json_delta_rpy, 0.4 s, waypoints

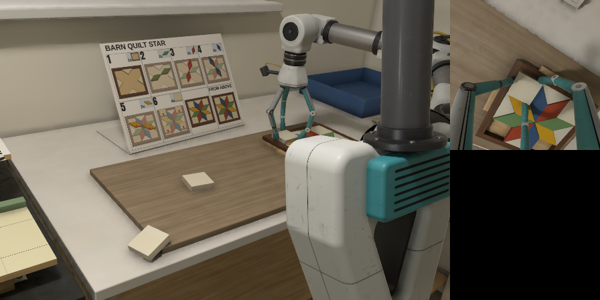R 663 -402 830, 0 -2 -100, 3 -100 2, 61, tips 0 -34 199, 33 19 200, -33 19 199. Base. Camera -221 446 1316, 74 -53 -41, -56 -83 7

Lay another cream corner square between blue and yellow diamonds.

{"arm": {"position": {"x": -0.8, "y": -0.1, "z": -1.7}, "rotation": {"roll": -0.5, "pitch": 0.4, "yaw": -0.1}, "grip": 0.34, "thumb": {"thumb_x": 0.0, "thumb_y": -1.0, "thumb_z": 0.0}, "index": {"index_x": 0.0, "index_y": 0.0, "index_z": 1.0}, "middle": {"middle_x": 0.0, "middle_y": 0.0, "middle_z": 1.0}}, "base": {"forward": 0.0, "left": 0.1, "turn_left": 0.0}}
